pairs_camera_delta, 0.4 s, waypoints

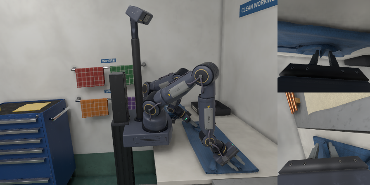R 497 361 915, 75 64 14, -66 73 18, 33. L 428 244 1408, 78 61 13, 2 -22 98, 31. Base. Camera 1420, -7 -97 -22

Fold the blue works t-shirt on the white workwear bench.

R: position x=+5 y=-6 z=-1 rotation rx=+0.1 ry=+0.0 rz=+0.2 grip=+13 | L: position x=-3 y=-2 z=-1 rotation rx=-0.1 ry=+0.0 rz=+0.0 grip=+14 | base forward=+0 left=+0 turn_left=+0.0
